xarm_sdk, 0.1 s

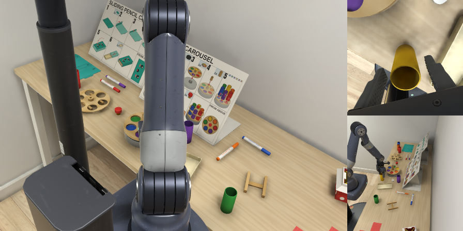R 282 248 73, 0 -1 -100, 79 -61 0, 60. Base. Camera -310 -324 907, 59 50 -63, 69 -72 7
arm.set_servo_cartesian([282.4, 247.6, 72.8, 180.0, 0.4, 52.1])
arm.set_gripper_position(465)
base.move(0.0, 0.0, 0.0)

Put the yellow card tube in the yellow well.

arm.set_servo_cartesian([282.2, 247.6, 72.8, 180.0, 0.4, 52.1])
arm.set_gripper_position(291)
base.move(0.0, 0.1, 0.0)
